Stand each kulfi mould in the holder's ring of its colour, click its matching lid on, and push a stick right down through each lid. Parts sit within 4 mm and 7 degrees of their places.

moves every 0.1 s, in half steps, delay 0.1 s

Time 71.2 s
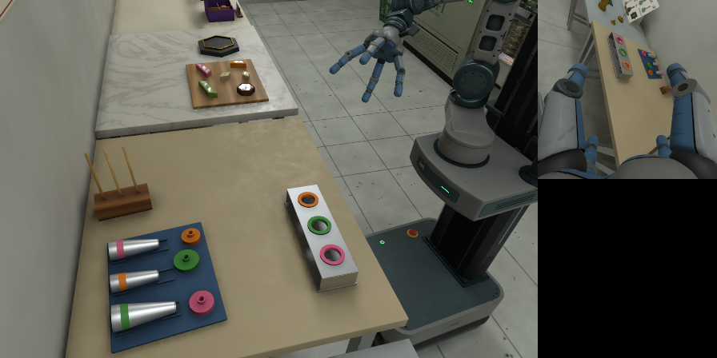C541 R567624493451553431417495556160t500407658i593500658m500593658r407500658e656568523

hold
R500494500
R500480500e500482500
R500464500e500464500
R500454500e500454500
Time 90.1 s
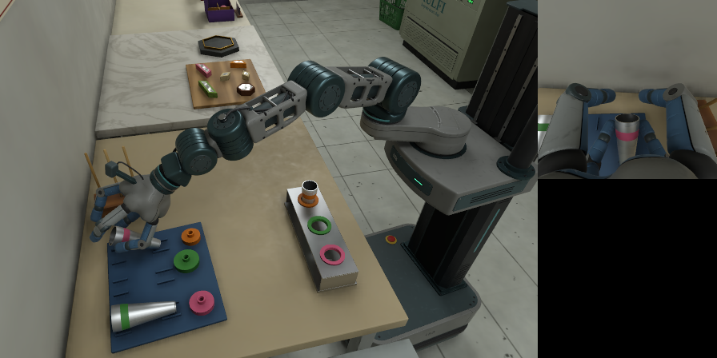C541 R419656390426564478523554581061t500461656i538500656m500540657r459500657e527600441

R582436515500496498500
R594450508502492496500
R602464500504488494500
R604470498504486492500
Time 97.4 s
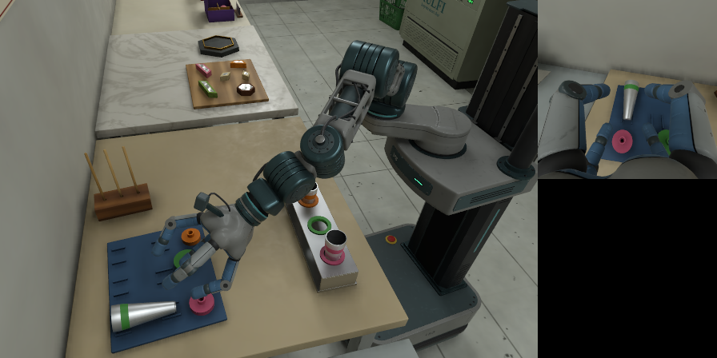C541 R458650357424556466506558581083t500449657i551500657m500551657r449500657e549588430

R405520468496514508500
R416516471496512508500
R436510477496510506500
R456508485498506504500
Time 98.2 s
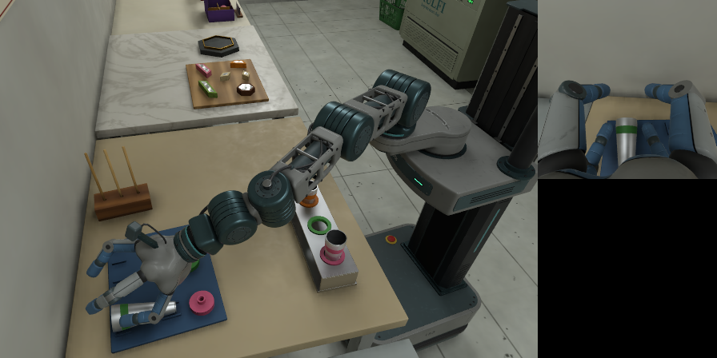C541 R432655349417550475514561578083t500449657i551500657m500551657r449500657e537609411

R496512496
R490526496
R488538492
R488542492500498502500
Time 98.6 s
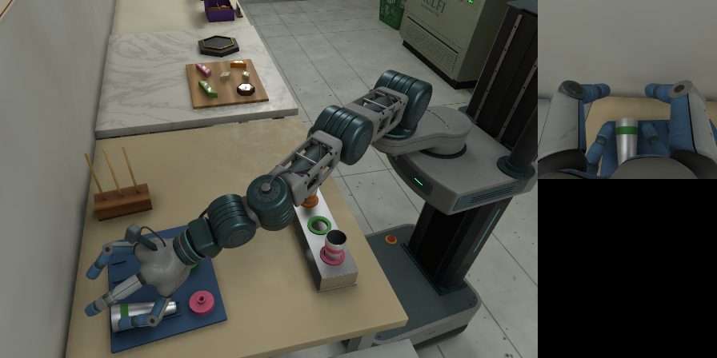C541 R431657348417550475514561578083t500449657i551500657m500551657r449500657e537612410

R492536496
R494528498t500505500i495500500m500495500r504500500
R496516498
R500510498t500505500i495500500r505500500
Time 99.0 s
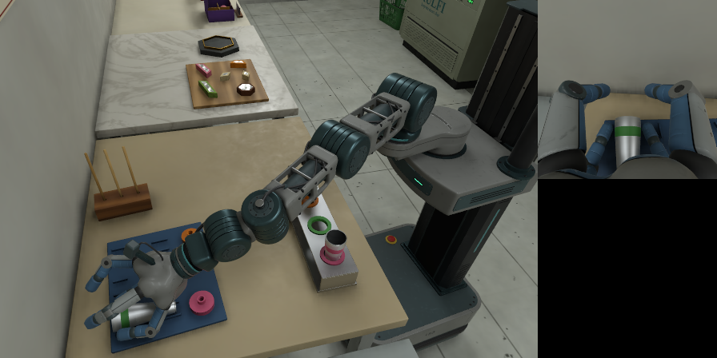C541 R429665347417549474513561578081t500450657i551500657m500550657r450500657e536619408

Rt500505500i495500500m500495500r504500500
Ri496500500r504500500
Rt500502500
Rt500501499i497500499m500496499r504500499
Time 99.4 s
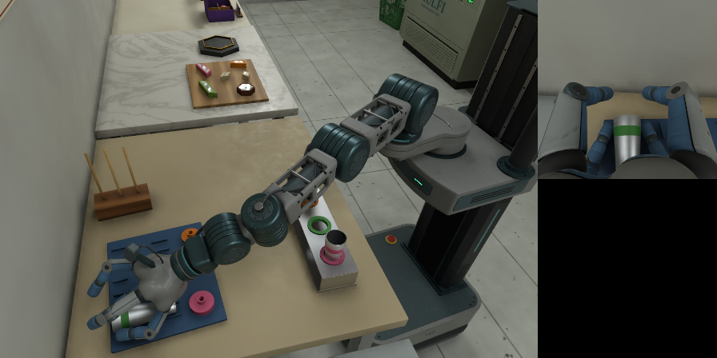C541 R428666347417549474513561578070t500457657i544500657m500546657r454500657e536620408

hold
hold
R506482502
R512462504e502466514
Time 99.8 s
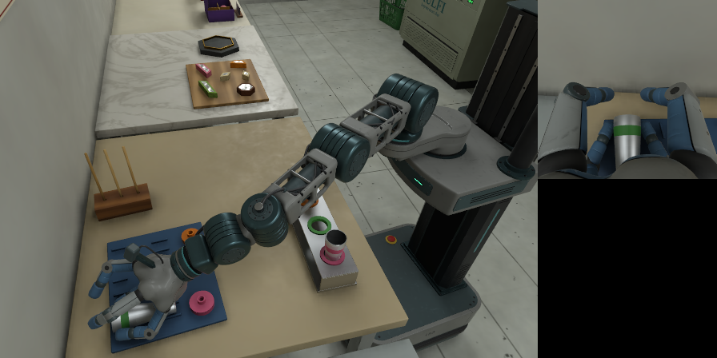C541 R428666347417549474513561578068t500458657i542500657m500545657r455500657e536620408

R522436510e504448520
R532420511e514434530
R546412513
R560416519
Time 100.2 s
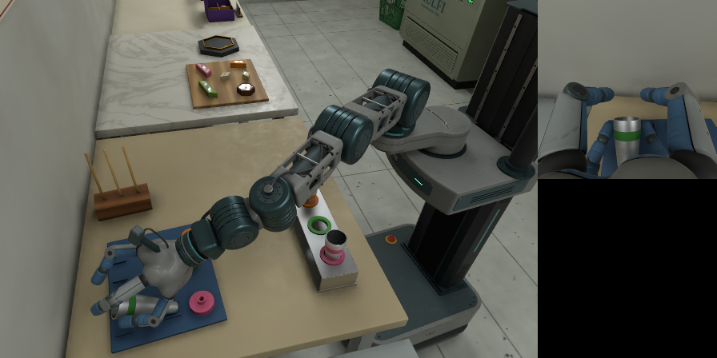C541 R433654348417549474512562578068t500458656i542500657m500545657r455500657e538609412

R572428527502498498500
R583440535504496496500
R587454545504494492500
R589464551504490490500
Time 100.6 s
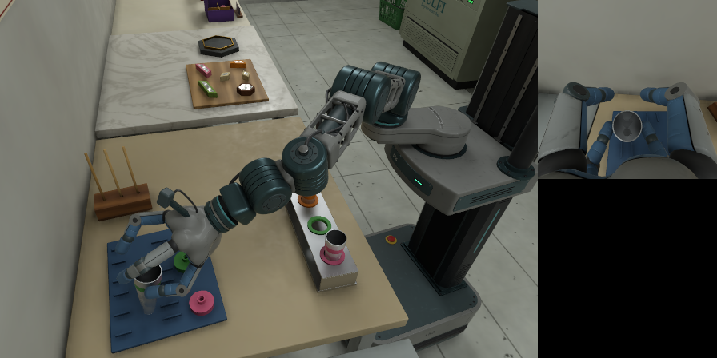C541 R448639354418550473511561579068t500458656i542500656m500545657r455500657e546592423

R589470555506488490500
R591474557506488490500
R591478555506488490500
R591482557506486490500
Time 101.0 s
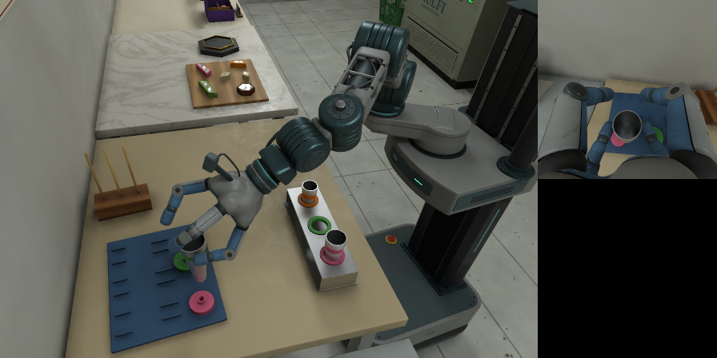C541 R467632365423556469508558581068t500458656i542500656m500545657r455500657e557578440

R591484557506486488500
R591486557508486488500
R591490557508486488500
R591492557506488490500
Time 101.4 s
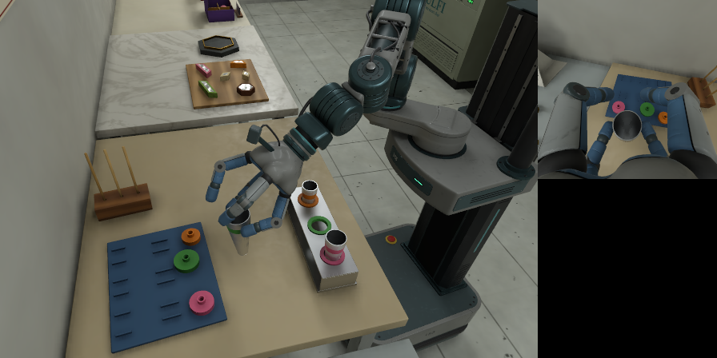C541 R486629377430562464504554584068t500458656i542500656m500545657r455500657e567566457

R593494557506488490500
R593496557508486488500
R593500557508486488500
R591502557506488488500e549482573
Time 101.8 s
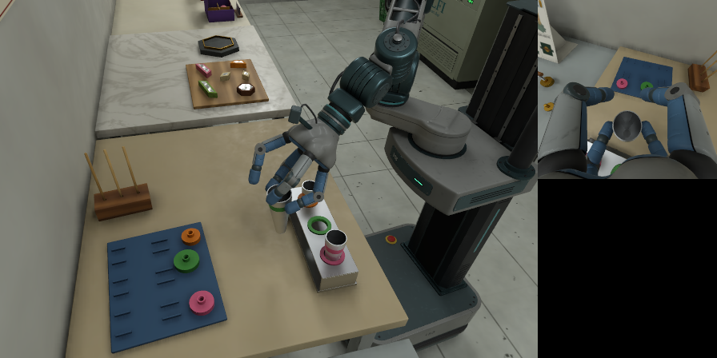C541 R506627389438568460499550587068t500458656i542500656m500545657r455500657e577559473

R591504557506488488500
R593506557506486490500
R587510553506486490500
R577512547506488490500
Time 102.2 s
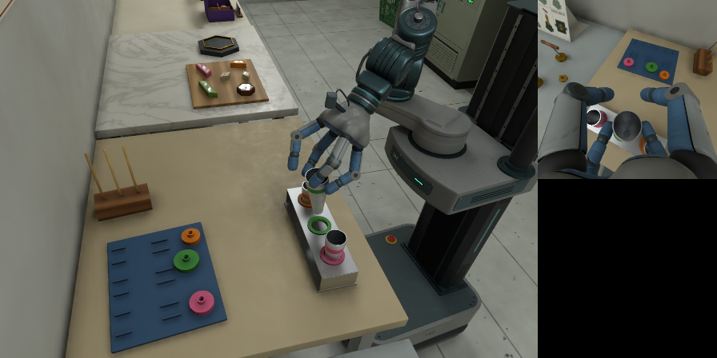C541 R525628401447573457494547588068t500458656i542500656m500545657r455500657e587555489

R559510535506492492500
R538508523504494494500
R520504512
hold
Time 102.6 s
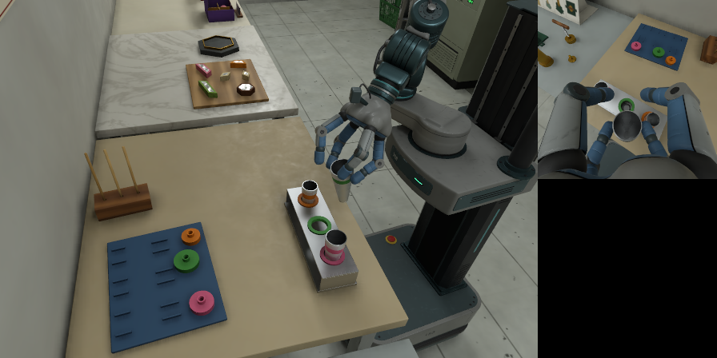C541 R538630409453577456490545589068t500458656i542500656m500545657r455500657e592553499

hold
hold
hold
hold
